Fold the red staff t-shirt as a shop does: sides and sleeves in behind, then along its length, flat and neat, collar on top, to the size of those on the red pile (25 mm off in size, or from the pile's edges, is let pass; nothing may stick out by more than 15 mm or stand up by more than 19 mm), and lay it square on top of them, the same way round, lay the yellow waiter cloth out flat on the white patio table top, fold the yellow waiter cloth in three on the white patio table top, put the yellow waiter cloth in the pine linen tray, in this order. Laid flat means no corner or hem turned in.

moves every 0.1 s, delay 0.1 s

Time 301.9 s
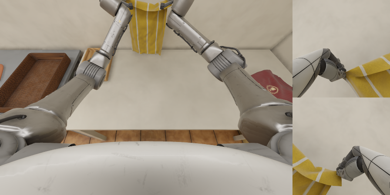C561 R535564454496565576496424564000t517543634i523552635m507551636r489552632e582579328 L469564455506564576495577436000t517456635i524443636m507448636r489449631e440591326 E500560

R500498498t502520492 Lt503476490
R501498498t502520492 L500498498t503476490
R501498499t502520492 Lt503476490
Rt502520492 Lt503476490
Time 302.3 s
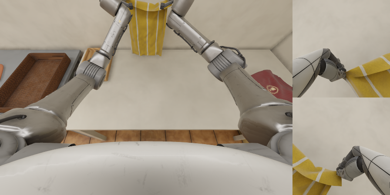C561 R535563454496565576496424564000t517543634i523552635m507551636r489552632e582578328 L469563455506564576495577436000t517456635i524443636m507448636r489449631e440591326 E500560

Rt502520492 Lt503476490
Rt502520492 Lt503476490
Rt502520492 Lt503476490
Rt502520492 Lt503476490
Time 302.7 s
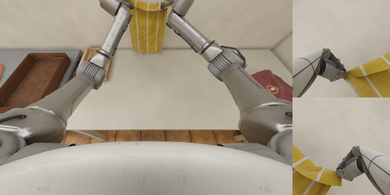C561 R535563454496565576496424564000t517543634i523552635m507551636r489552632e582578328 L469563455506564576495577436000t517456635i524443636m507448636r489449631e440591326 E500560

Rt502520492 Lt503476490
R499499497t502520492 L499500498t503476490
R499501496t502520492 L499502497t503476490
R500505494t502520492 L500505494499500500500t503476490
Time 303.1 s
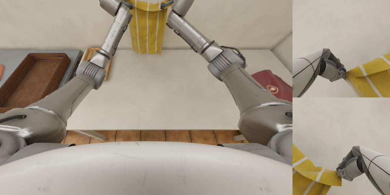C561 R535564454496565576496424564000t517543634i523552635m507551636r489552632e582579328 L469564455506564576495577436000t517456635i524443636m507448636r489449631e440591326 E500560

R500510490499500500500t502520492 L500509490t503476490
R500513486498500500500t502520492 L499512487498500501500t503476490
R499514483498499500500t502520492 L499515484497500501500t503476490
R499515481497500500500t502520492 L499515481497500500500t503476490
